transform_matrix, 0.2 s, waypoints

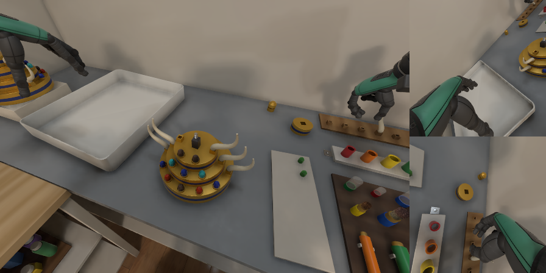R 559 -499 111, -13 -47 -87, 84 42 -35, 24, tips 15 27 125, 24 66 125, 6 66 125, -10 40 66, -22 39 59. L 563 303 223, 0 0 -100, -79 61 0, 96, tips 15 12 123, 21 -106 124, 4 -106 125, -13 -107 122, -28 -104 102. Base. Head -3 31. Camera 201 -5 405, 70 -4 -72, -5 -100 1
right matrix: -0.531 0.838 -0.127 0.559 0.776 0.421 -0.469 -0.499 -0.339 -0.347 -0.874 0.111; gripper: 0.024; thumb: 0.015 0.027 0.125; index: 0.024 0.066 0.125; middle: 0.006 0.066 0.125; ring: -0.010 0.040 0.066; little: -0.022 0.039 0.059
left matrix: -0.610 -0.793 -0.001 0.563 -0.793 0.610 -0.003 0.303 0.003 -0.001 -1.000 0.223; gripper: 0.096; thumb: 0.015 0.012 0.123; index: 0.021 -0.106 0.124; middle: 0.004 -0.106 0.125; ring: -0.013 -0.107 0.122; little: -0.028 -0.104 0.102
base: 0.000 0.000 0.000
head: -0.052 0.540

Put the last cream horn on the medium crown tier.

right matrix: -0.656 0.753 -0.047 0.567 0.673 0.556 -0.488 -0.536 -0.342 -0.352 -0.871 0.103; index: 0.023 0.066 0.125; ring: -0.010 0.040 0.065; little: -0.021 0.039 0.060
left matrix: -0.610 -0.793 -0.001 0.563 -0.793 0.610 -0.002 0.303 0.003 0.000 -1.000 0.223
